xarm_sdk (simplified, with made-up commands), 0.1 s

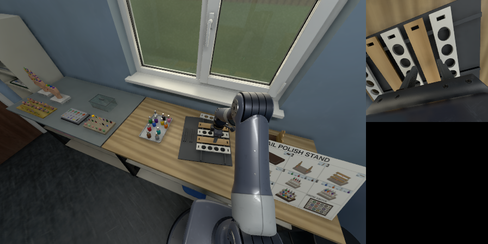R 576 141 65, 0 -1 -100, -99 -16 0, 53. Base. Camera 16 180 810, 63 21 -75, 32 -95 0
arm.set_servo_cartesian([576.3, 141.5, 64.6, 180.0, -0.3, -80.7])
arm.set_gripper_position(410)
base.move(0.0, 0.0, 0.0)

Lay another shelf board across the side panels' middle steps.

arm.set_servo_cartesian([571.2, 172.0, 58.6, 179.9, -0.4, -79.7])
base.move(-0.1, 0.0, 0.0)
